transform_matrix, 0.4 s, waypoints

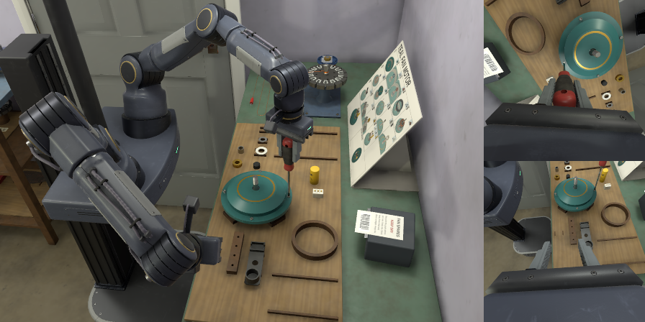R 389 -419 212, 1 71 -71, 100 -2 0, 50. L 546 -105 200, 0 0 -100, -87 50 0, 33. Base. Camera 605 -986 958, -15 74 -66, 99 15 -6
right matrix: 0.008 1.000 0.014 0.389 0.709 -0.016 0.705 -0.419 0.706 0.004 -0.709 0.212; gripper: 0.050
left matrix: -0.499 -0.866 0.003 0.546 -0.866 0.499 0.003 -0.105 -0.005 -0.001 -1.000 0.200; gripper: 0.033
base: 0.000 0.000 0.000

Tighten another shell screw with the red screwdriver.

right matrix: 0.009 1.000 0.013 0.389 0.708 -0.015 0.706 -0.419 0.706 0.002 -0.708 0.212
left matrix: -0.993 -0.121 -0.003 0.549 -0.121 0.993 0.003 -0.106 0.003 0.003 -1.000 0.196; gripper: 0.000
